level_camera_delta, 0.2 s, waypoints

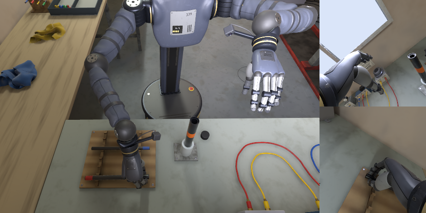R -72 736 174, 18 98 0, 0 0 -100, 13, tips 15 33 124, 24 61 126, 6 61 126, -10 41 59, -20 39 54. L 254 420 313, -9 87 -49, 16 50 85, 96, tips 15 12 123, 21 -106 124, 4 -106 125, -13 -107 122, -28 -104 102. Base. Camera 1530, -1 83 56, 100 1 0

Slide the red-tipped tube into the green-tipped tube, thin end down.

R500488500500500500487t502518494i499491497m499492497r500500499l501500500 L500500500
